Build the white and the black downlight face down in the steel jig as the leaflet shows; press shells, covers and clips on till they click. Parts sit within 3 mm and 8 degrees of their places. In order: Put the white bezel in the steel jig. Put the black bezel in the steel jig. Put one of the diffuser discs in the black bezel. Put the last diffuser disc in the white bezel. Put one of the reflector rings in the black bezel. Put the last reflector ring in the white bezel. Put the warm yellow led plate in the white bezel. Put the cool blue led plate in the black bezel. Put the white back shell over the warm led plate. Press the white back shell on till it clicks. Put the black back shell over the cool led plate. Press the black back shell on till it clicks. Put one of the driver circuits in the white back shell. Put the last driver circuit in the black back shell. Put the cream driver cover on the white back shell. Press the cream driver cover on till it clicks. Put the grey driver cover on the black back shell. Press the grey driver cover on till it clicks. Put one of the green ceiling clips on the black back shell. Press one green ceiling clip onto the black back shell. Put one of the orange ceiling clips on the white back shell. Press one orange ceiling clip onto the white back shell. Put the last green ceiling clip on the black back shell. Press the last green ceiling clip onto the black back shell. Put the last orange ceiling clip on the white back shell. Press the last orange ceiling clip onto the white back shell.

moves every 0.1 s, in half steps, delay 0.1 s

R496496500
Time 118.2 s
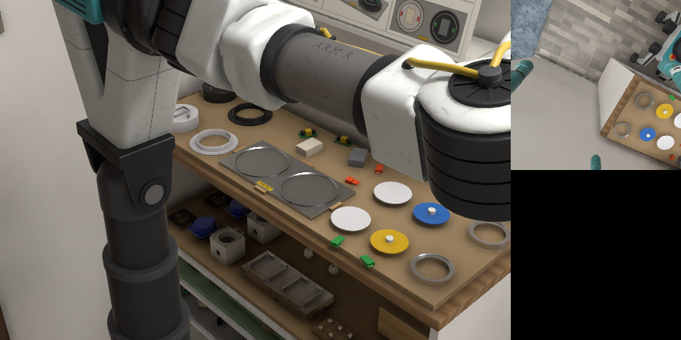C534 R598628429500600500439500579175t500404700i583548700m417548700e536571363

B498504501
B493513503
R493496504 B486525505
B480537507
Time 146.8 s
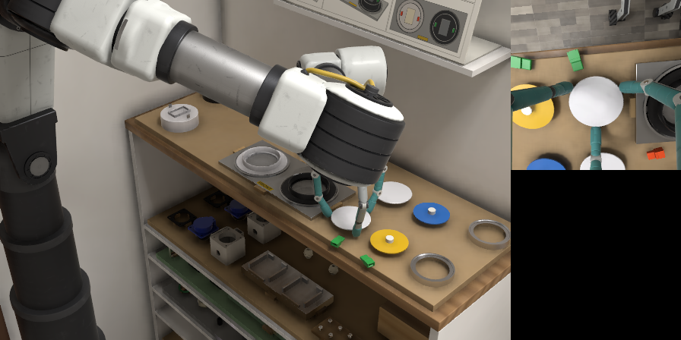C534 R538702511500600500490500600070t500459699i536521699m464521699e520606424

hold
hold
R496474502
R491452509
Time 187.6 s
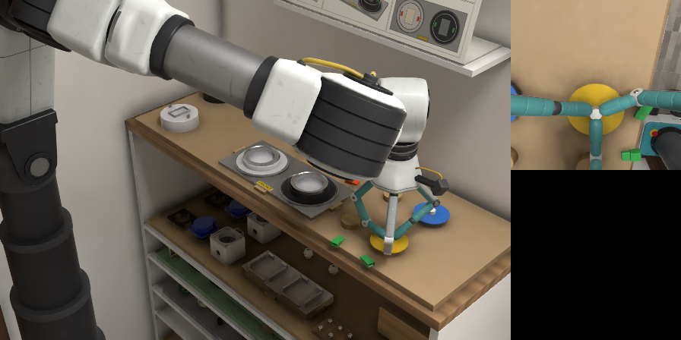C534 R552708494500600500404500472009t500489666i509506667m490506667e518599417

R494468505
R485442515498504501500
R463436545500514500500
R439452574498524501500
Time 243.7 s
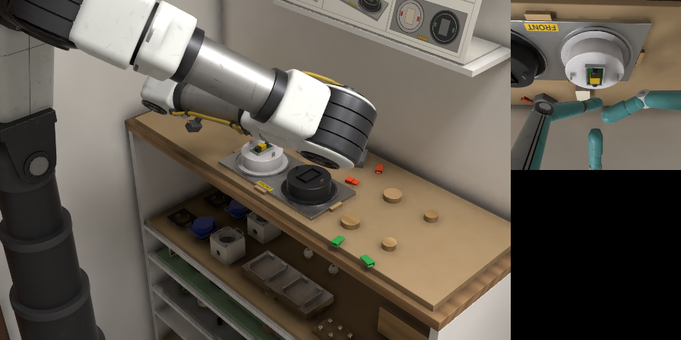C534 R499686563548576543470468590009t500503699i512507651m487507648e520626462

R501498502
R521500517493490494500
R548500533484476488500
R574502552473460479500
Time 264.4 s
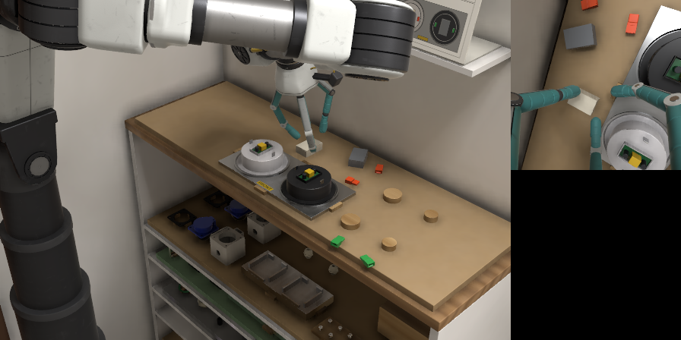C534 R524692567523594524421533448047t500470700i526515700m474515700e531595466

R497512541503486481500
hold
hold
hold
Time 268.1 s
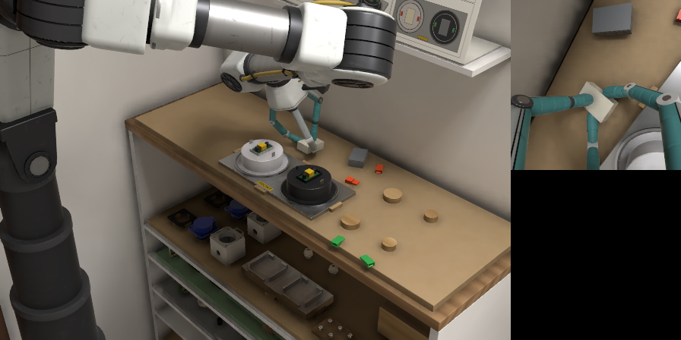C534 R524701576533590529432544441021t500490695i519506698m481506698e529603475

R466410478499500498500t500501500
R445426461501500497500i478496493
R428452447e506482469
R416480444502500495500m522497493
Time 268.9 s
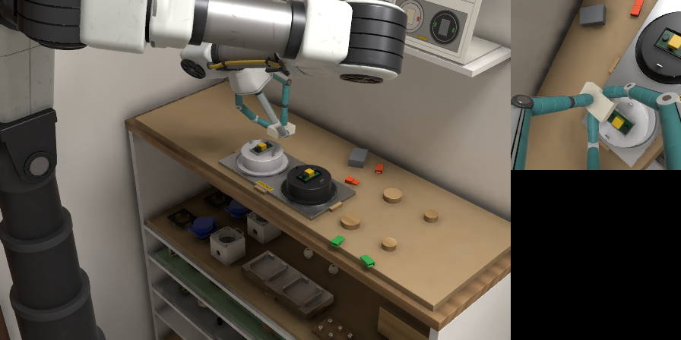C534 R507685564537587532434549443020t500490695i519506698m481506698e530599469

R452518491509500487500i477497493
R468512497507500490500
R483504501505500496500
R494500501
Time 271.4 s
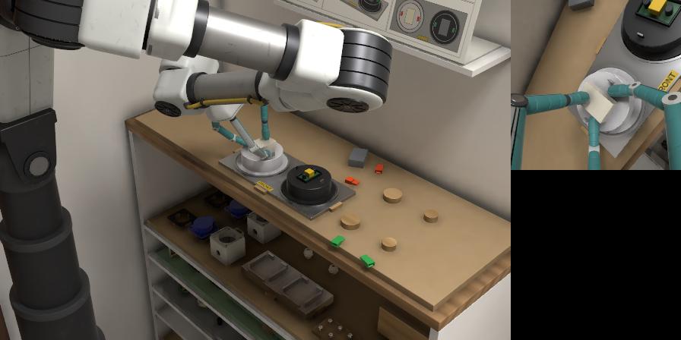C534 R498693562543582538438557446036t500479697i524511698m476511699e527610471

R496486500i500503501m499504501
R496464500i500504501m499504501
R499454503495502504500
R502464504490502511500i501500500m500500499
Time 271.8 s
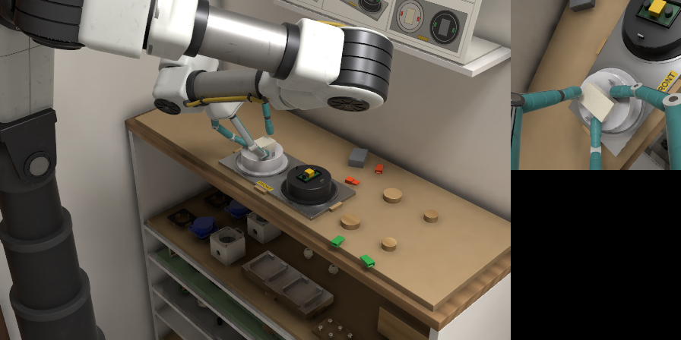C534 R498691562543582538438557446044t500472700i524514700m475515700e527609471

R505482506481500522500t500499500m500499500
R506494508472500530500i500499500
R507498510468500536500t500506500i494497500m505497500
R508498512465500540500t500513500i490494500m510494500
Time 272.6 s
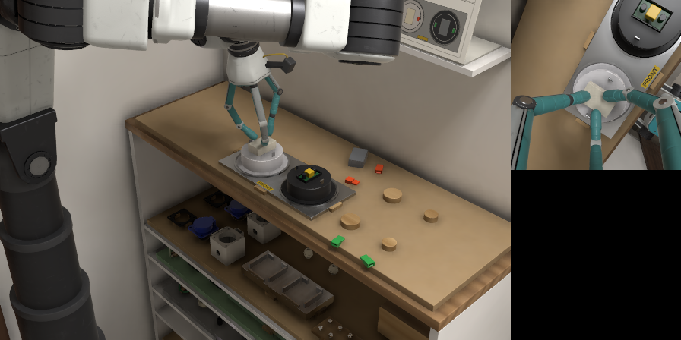C534 R499688562513599510425517435019t500485700i514508700m485509700e530594476

R500504504486500517500t500501500i498499500m502499500e498492516
R498516501t500499500m500500501
R496526495
R495530494498500501500
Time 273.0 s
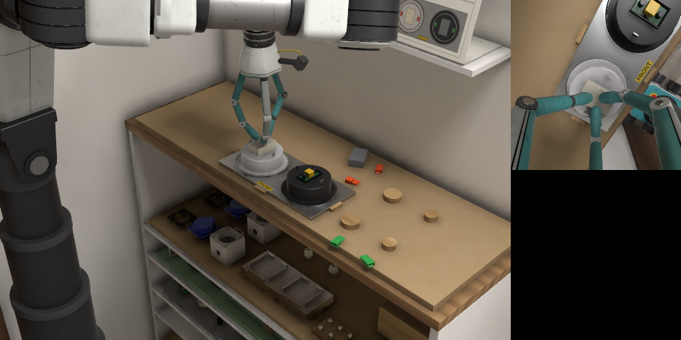C534 R499689563501600500424501435012t500487699i511506699m489506699e530592480

R497532493
hold
R498530495i500500501m501500500
Rt500505499i493496498m508496498
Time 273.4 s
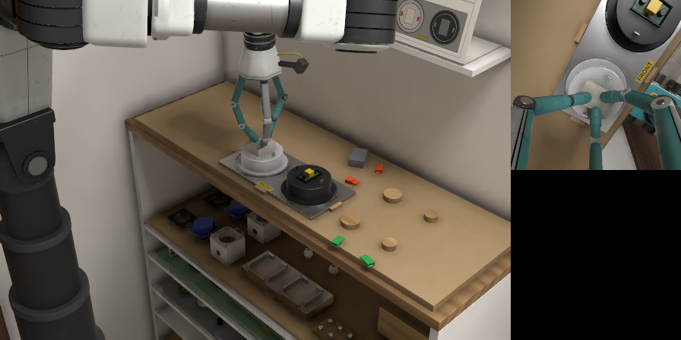C534 R499690563501600501424501435013t500487699i511506698m489506699e530593480

Rt500512496i485492494m515491494
Rt500518493i476486490m524486490
R493524490t500518494i479488490m520488490
R490508492t500510498i487494495m512494495
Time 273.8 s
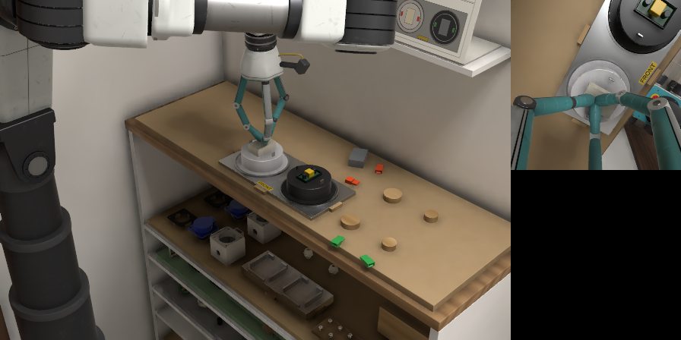C534 R500691563501600501424501435000t500492696i504502695m496501695e530593480

R491492495t500498502i502503501m498503501
R494486496t500489504i511508504m488509504
R497480497t500488503i512508503m488509503
R504458494503496497500
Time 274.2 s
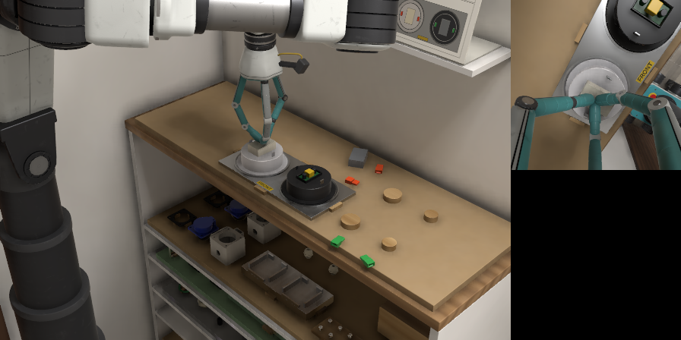C534 R499690563500600500424500435005t500489698i507504697m493503697e530593480

R515444485509488491500
R540462467522474481500t500501500
R567496450532460473500t500501500
R591524455536454468500e500514358
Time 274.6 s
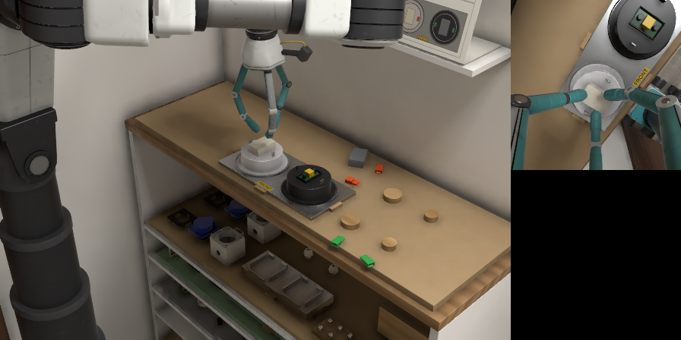C534 R502683561505600505429507430025t500480700i516509699m484509699e531589474

R610536471534454467500t500497500i503502500m497502500
R618536500528460470500t500491500i508505501m492505501
R623534519524468470500t500489500i509506501m491505501
R622530528521472473500i507504500m493504500
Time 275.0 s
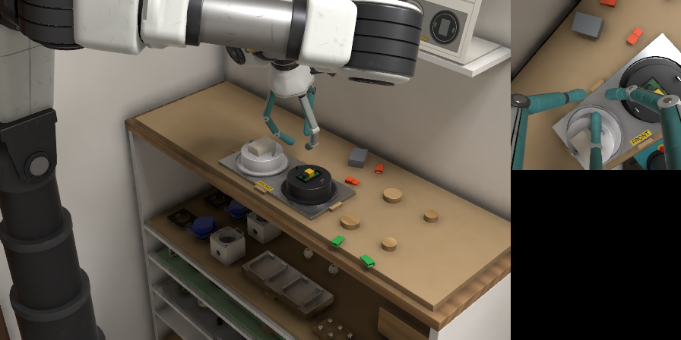C534 R522688557518594528453533418033t500477700i520511699m480512699e531592453

R617526531519474474500
R599522526516478477500
R576516518514484483500
R544508511
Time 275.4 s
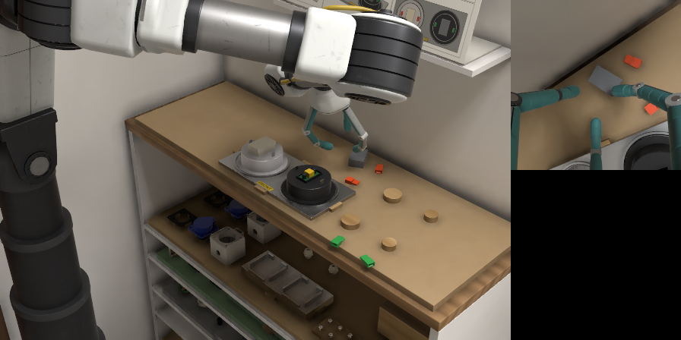C534 R543693563526587542472548417048t500469700i526515699m474515699e530595449

hold
hold
hold
hold
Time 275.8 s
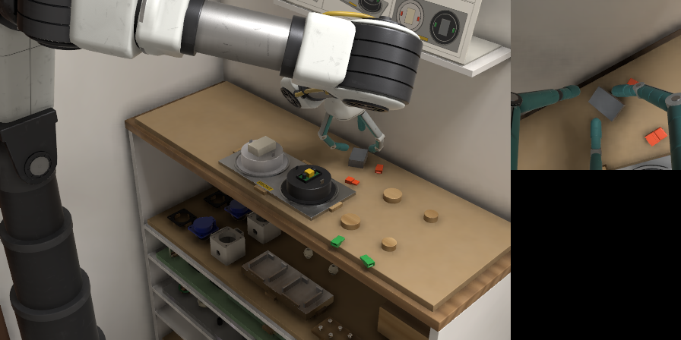C534 R549694565528584546477552418048t500469700i527515699m474515699e530596448

R497498499499500498500
R496500500
R496512500
R494526501500498500500
R496534500
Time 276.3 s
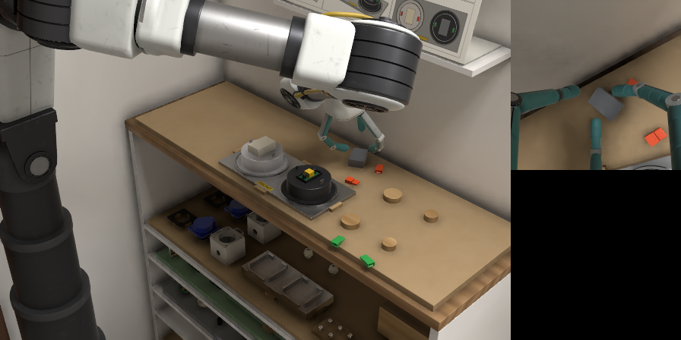C534 R549695565528584546478552418048t500469700i527515699m474515699e530597448

R496532500
R498522501
R497512499
R497506499
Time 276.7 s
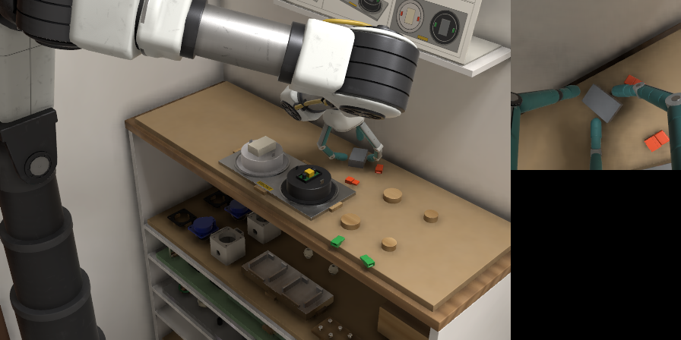C534 R548700565528584546478552417048t500469700i527515699m474515699e529600449

hold
hold
Rt500503500i498499500m502500501
Rt500509500i493496500m506497501
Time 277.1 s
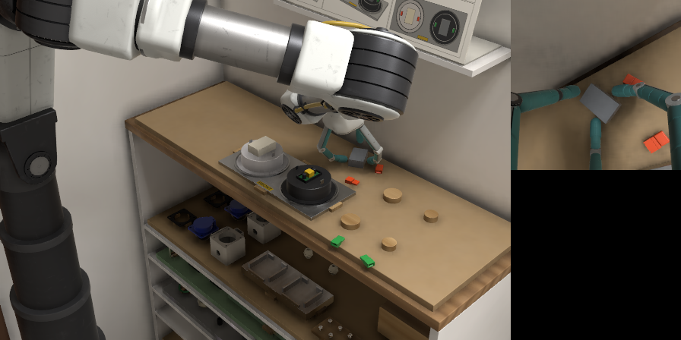C534 R548701564528584546478552417048t500469700i527515699m474515699e529600449

Rt500512500i490494500m510495500
Rt500503499i496498499m504498499
Rt500506498i490495497m510494497
Rt500511496i483491494m517491494
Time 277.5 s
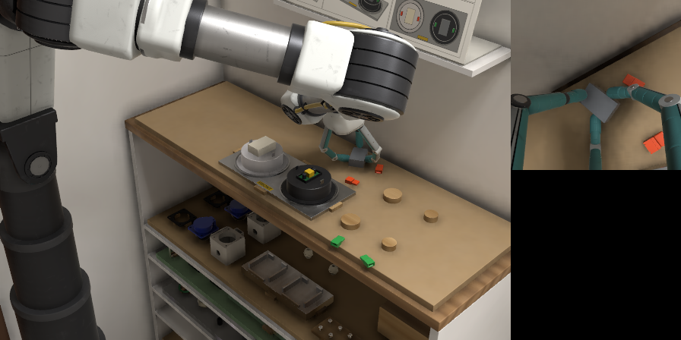C534 R548702564528584546478552417033t500479699i521511699m479511699e529600449

Rt500514496i480489493m521489493
Rt500509497
Rt500503499i480495494
Rm520494493
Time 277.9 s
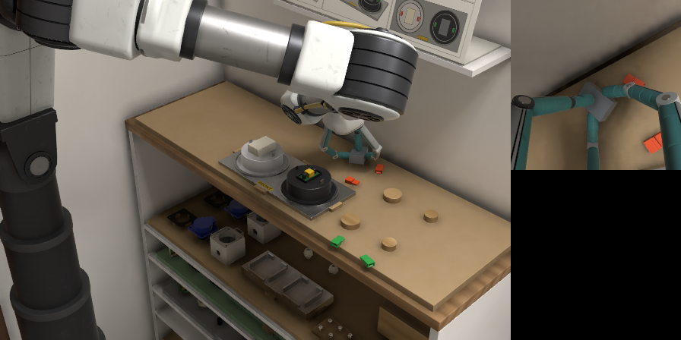C534 R548701565528584546478552417020t500491695i519504698m481506698e529600449

Ri479497494m521494493
Rm521495493
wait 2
R496470500
R492442497502502499500t500501500i479498494
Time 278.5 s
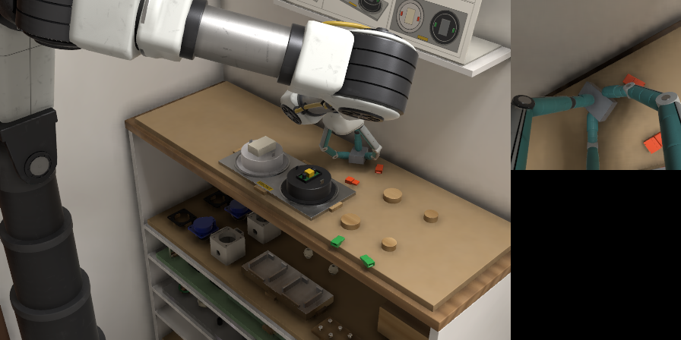C534 R548701565528584546478552417020t500491695i519505698m481506698e529600449

R477416484502510499500m522496493
R458414466502518499500
R434434446504530498500e491486447
R417460428505538498500i478498494e486506449
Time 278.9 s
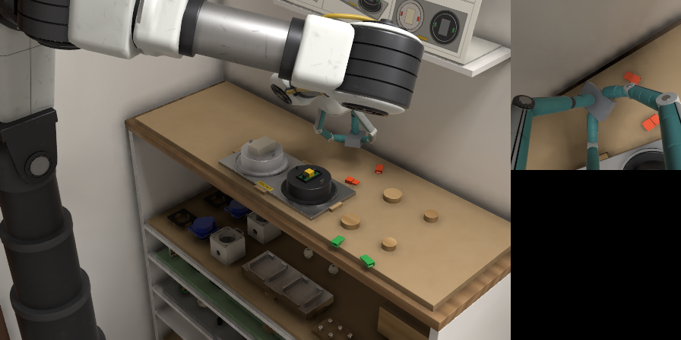C534 R545688561531584545473553420020t500491695i519505698m481506698e529596444

R407482419505544498500
R406492417506546499500
R408496421506544499500i478497493
R414500427505542498500m523497493
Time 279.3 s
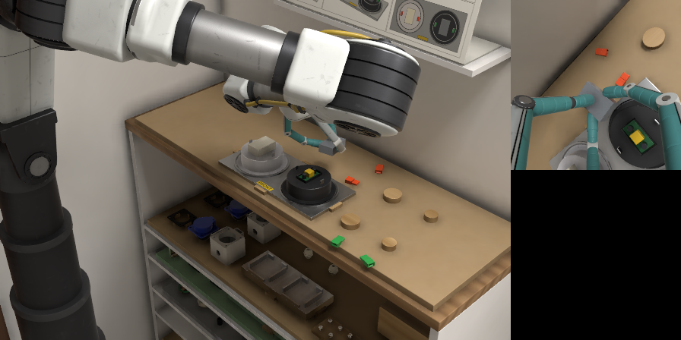C534 R530685546542582539454556431020t500491695i519506698m480506698e527599437

R433510443504532498500i478498493
R455520463504522498500
R477518482i477498493m523497492
R488510492
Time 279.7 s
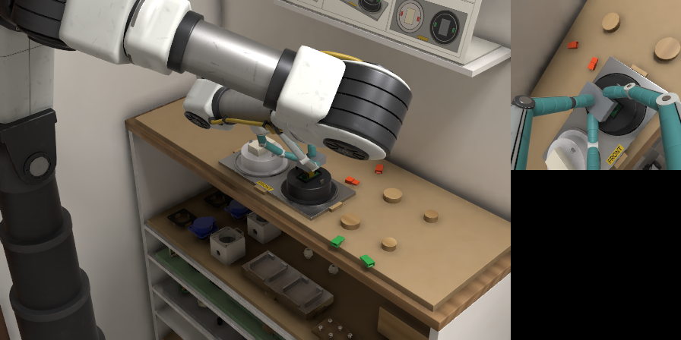C534 R520687537550580533443559442020t500491695i519506698m481506699e525605435

Rt500499500
hold
hold
hold
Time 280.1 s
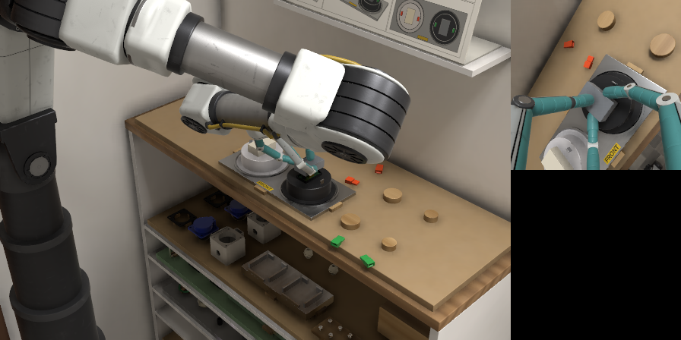C534 R520688536550580532442559443020t500491695i519506698m481506698e524607436

R496506502499498498500t500507498i469493488m532493488
R496512502t500510496i466491486m535491486
R496520502501498497500i465491486
R498520501t500503499i468494488m533493487
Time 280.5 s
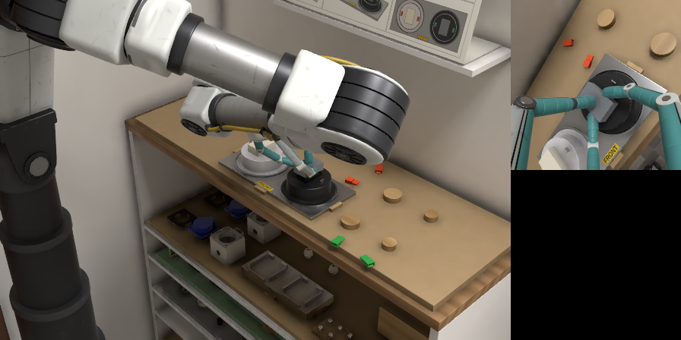C534 R520690536550580532443559442017t500495694i519506698m481506698e524607436

R497516499t500500501i469495489m532494488
R497510499t500499501i470496489m531495488
Rt500498501i471496489m530495489
Ri480494493m521494493
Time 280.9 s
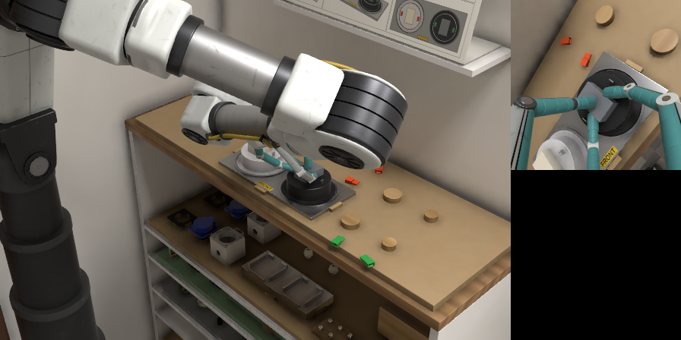C534 R520692536551579533444560443017t500494694i519506698m481506698e524609436

R498502501t500500501i492499498m508499498
Rt500501500i500501500m500501500
Rt500500499i501502500m499501500
Rt500499500i501502500m499501500
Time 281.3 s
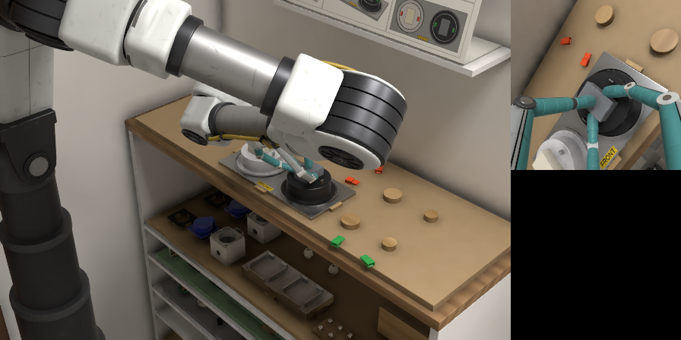C534 R520692536551579533444560443020t500494694i520506698m479507699e524609436

Rt500497500i501502500m499501500
Rt500490502i504504500m496504500
Rt500482504i505506500m495506500
Rt500482505i503505501m496506501
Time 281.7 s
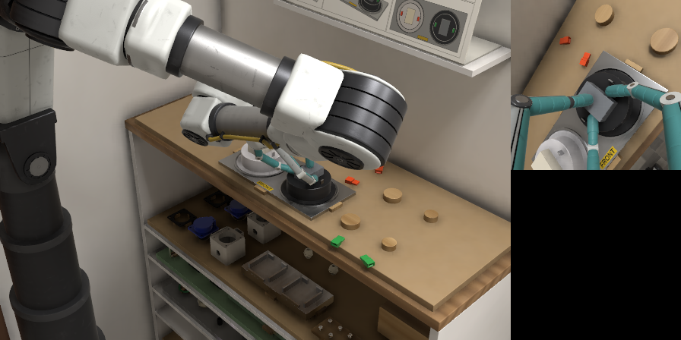C534 R520693536551580533444560443029t500486695i523509698m477508698e524609436

Rt500490503i500503501m496507501
R496494500m496508502
R496474500t500499501m495509502
R496454502499500503500i500501500m495509502
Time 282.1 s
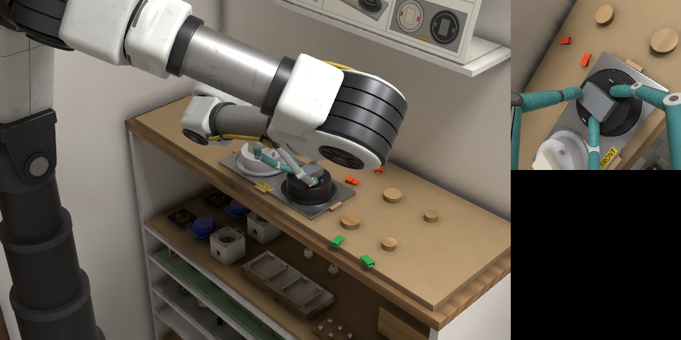C534 R520692536551580533444560443042t500473699i525513699m476512699e524609436

R501456502493500510500m497506501e510460493
R504472505487500519500m502498500e513454501
R508488507479500531500m503496499
R509496509474500540500t500503499i498499500m502496499
